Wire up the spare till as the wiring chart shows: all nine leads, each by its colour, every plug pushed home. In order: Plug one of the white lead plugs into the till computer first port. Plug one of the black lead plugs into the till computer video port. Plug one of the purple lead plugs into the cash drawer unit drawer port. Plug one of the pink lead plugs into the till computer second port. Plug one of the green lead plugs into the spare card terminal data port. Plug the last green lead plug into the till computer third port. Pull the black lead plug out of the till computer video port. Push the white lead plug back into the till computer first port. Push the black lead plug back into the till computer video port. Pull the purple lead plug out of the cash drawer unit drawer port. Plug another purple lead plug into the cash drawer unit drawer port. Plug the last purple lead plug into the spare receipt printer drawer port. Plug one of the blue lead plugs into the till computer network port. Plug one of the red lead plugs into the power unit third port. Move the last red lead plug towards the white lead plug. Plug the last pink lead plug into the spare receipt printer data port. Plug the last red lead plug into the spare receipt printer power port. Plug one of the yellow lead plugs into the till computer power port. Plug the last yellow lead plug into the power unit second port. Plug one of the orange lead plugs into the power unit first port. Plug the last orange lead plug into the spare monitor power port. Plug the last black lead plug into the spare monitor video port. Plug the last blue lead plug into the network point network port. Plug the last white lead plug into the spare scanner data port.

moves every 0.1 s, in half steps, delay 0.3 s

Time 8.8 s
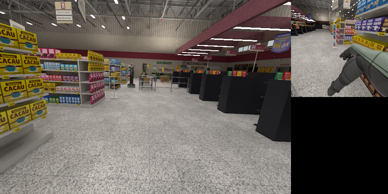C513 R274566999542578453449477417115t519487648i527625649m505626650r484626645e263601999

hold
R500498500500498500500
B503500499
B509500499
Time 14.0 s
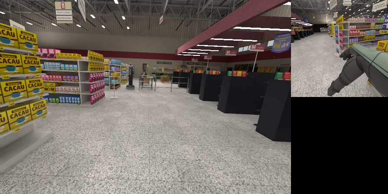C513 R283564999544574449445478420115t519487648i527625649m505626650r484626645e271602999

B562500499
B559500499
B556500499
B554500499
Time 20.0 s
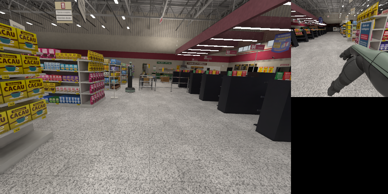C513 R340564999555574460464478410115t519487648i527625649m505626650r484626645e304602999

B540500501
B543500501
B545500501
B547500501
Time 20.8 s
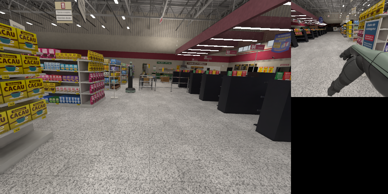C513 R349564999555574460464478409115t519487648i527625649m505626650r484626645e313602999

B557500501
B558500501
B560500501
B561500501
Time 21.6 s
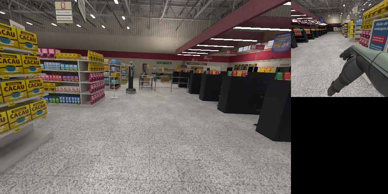C513 R362564999555574460464478409115t519487648i527625649m505626650r484626645e326602999

B566500501
B566500501
B567500502
B567501502
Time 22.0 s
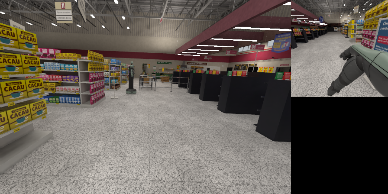C513 R370564999555574461465478409115t519487648i527625649m505626650r484626645e333602999

B567501501
B567500499
B567500499
B566500501
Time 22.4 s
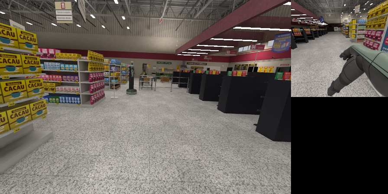C513 R379564999555574461465478409115t519487648i527625649m505626650r484626645e341602999

B565500501
B564500501
B564500501
B563500501
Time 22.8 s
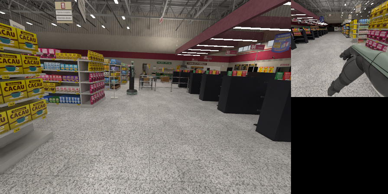C513 R387564999555574461465478409115t519487648i527625649m505626650r484626645e349602999

B562500501
B560500501
B559500501
B557500501
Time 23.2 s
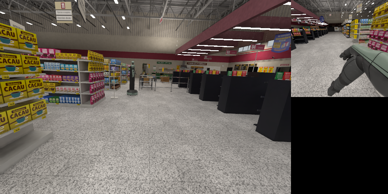C513 R394564999555574461466478409115t519487648i527625649m505626650r484626645e357602999

B555500501
B553500501
B552500501
B550500501
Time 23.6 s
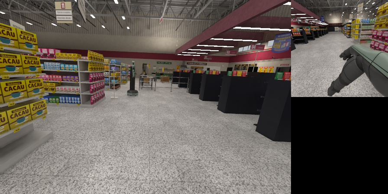C513 R402564999555574461466478409115t519487648i527625649m505626650r484626645e364602999

B548500500
B545500500
B542500501
B540500501
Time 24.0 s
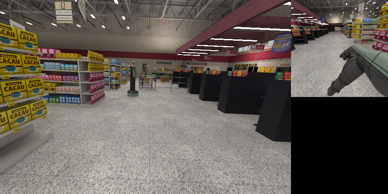C513 R409564999556574461466478409115t519487648i527625649m505626650r484626645e370602999

B538500501
B535500500
B532500500
B529500500
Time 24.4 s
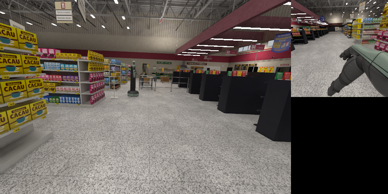C513 R414564999556574462466478409115t519487648i527625649m505626650r484626645e375602999

B527500501
B524500501
B520500500
B517500500
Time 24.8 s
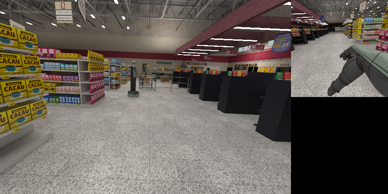C513 R418564999556574462466478408115t519487648i527625649m505626650r484626645e379602999

B515500500
B512500500
B508500500
B505500500
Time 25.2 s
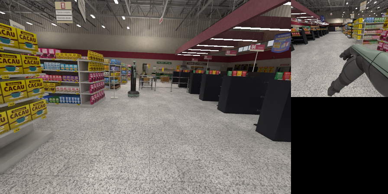C513 R421564999556574462467478408115t519487648i527625649m505626650r484626645e382602999

hold
B503500500
B508500499
B515500499
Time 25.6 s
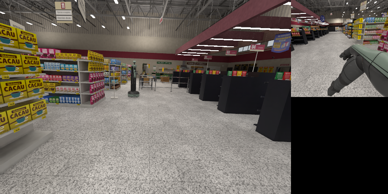C513 R422564999556574462467478408115t519487648i527625649m505626650r484626645e383602999

B520500498
B526500497
B532500496
B537500496
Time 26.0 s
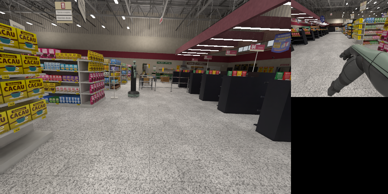C513 R422564999556573461466477409115t519487648i527625649m505626650r484626645e384602999

B541500496
B546500495
B550500494
B554500494
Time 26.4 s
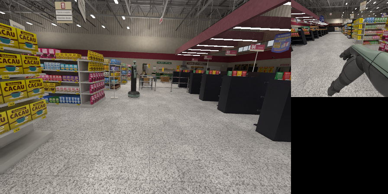C513 R425564999555574461465477409115t519487648i527625649m505626650r484626645e387602999

B557500494
B559500493
B561500493
B562500493
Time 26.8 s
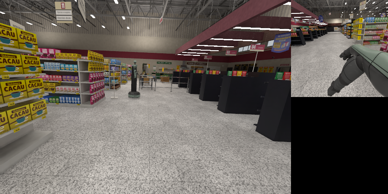C513 R428564999555574460464478409115t519487648i527625649m505626650r484626645e392602999

B563499493
B564499493
B564500495
B562500495
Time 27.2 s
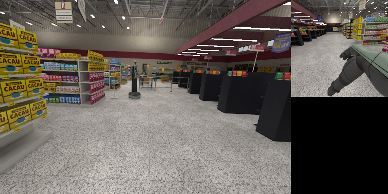C513 R432564999554574459462478410115t519487648i527625649m505626650r484626645e398602999

B560500493
B559499493
B556499494
B553500496
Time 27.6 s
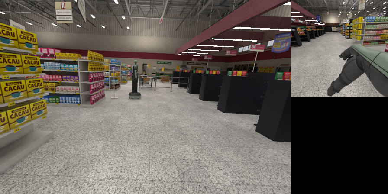C513 R436564999553574458461478411115t519487648i527625649m505626650r484626645e403602999

B550500497
B546500495
B541500495
B536500496
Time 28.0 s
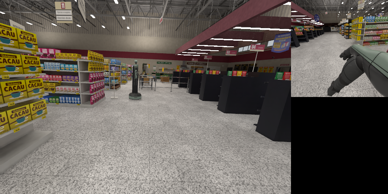C513 R438564999552574457459478412115t519487648i527625649m505626650r484626645e408602999

B530500496
B525500497
B520500498
B514500499
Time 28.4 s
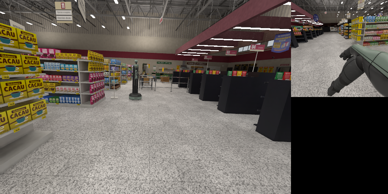C513 R440564999552574457458478412115t519487648i527625649m505626650r484626645e411602999

B507500499
B503500500
B502500501
B504500501
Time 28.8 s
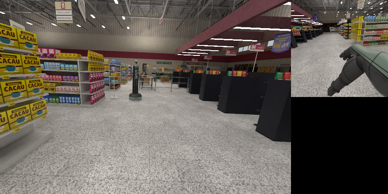C513 R440564999551574456457478412115t519487648i527625649m505626650r484626645e412602999

B507500500
B511500500
B514500500
B516500500
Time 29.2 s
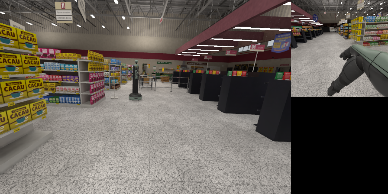C513 R440564999551574456457478413115t519487648i527625649m505626650r484626645e412602999

B518500500
B521500500
B524500500
B527500500
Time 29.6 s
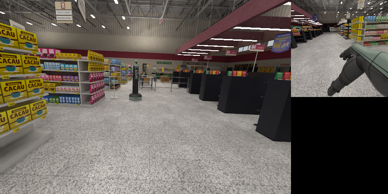C513 R441564999551574456457478413115t519487648i527625649m505626650r484626645e413602999

B530500500
B532500500
B534500500
B537500500
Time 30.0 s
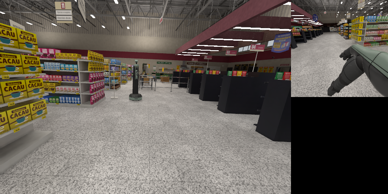C513 R443564999551574456457478412115t519487648i527625649m505626650r484626645e415602999

B539500500
B541500500
B544500500
B546500500
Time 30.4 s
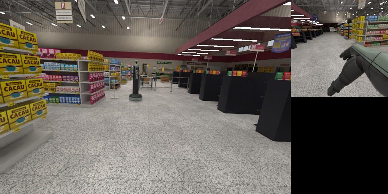C513 R446564999551574456457478412115t519487648i527625649m505626650r484626645e418602999

B548500500
B550500500
B551500500
B553500500
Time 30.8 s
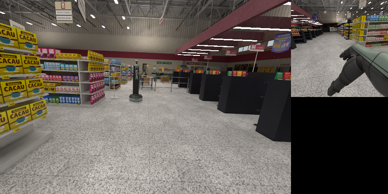C513 R449564999551574456457478412115t519487648i527625649m505626650r484626645e421602999

B555500500
B557500500
B558500500
B559500501
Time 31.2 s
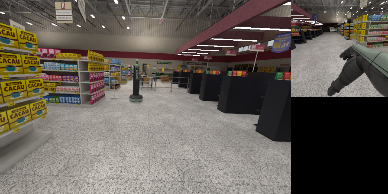C513 R453564999551574456457478412115t519487648i527625649m505626650r484626645e425602999

B561500501
B562500500
B563500500
B564500500
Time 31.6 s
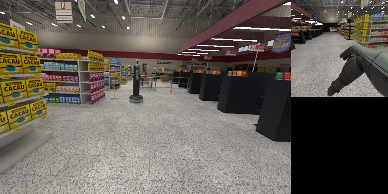C513 R458564999551574456457478412115t519487648i527625649m505626650r484626645e429602999

B565500500
B565500500
B566500500
B567500500
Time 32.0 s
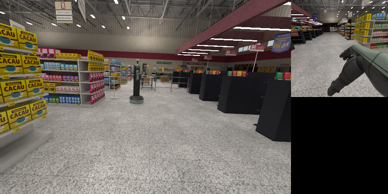C513 R462564999551574456457478412115t519487648i527625649m505626650r484626645e434602999

B567500500
B567500501
B567500501
B567500500
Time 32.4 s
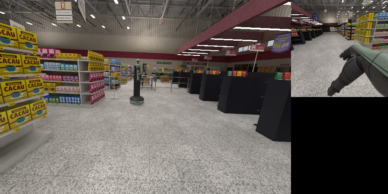C513 R468564999551574456457478412115t519487648i527625649m505626650r484626645e439602999

B567500500
B567500500
B566500500
B566500500
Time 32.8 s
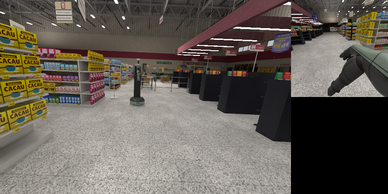C513 R473564999552574456457478412115t519487648i527625649m505626650r484626645e444602999

B566500500
B565500500
B564500500
B563500501
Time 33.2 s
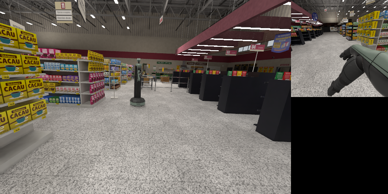C513 R478564999552574456457478412115t519487648i527625649m505626650r484626645e450602999

B562500501
B561500500
B559500500
B558500500
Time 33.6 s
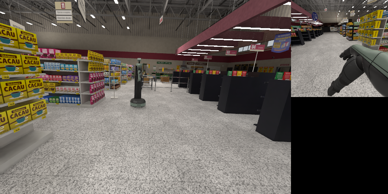C513 R483564999552574456457478412115t519487648i527625649m505626650r484626645e455602999

B557500500
B555500500
B554500500
B552500500
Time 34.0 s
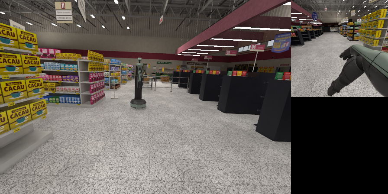C513 R488564999552574456458478412115t519487648i527625649m505626650r484626645e459602999

B550500500
B548500500
B546500500
B543500500
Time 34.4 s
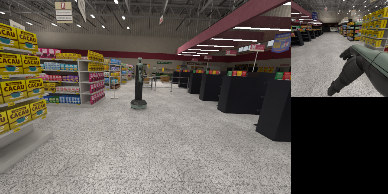C513 R492564999552574456458478412115t519487648i527625649m505626650r484626645e464602999

B541500501
B540500501
B537500500
B534500500
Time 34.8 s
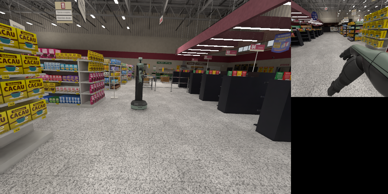C513 R496564999552574456458478412115t519487648i527625649m505626650r484626645e467602999

B532500500
B530500500
B527500500
B525500500
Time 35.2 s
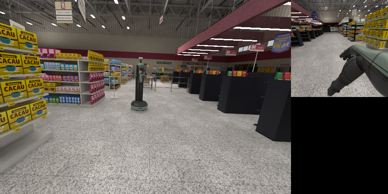C513 R499564999552574456458478412115t519487648i527625649m505626650r484626645e470602999

B522500500
B519500500
B516500500
B514500500
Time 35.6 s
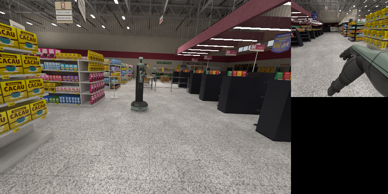C513 R501564999552574456458478412115t519487648i527625649m505626650r484626645e472602999

B511500500
B508500500
B505500500
hold
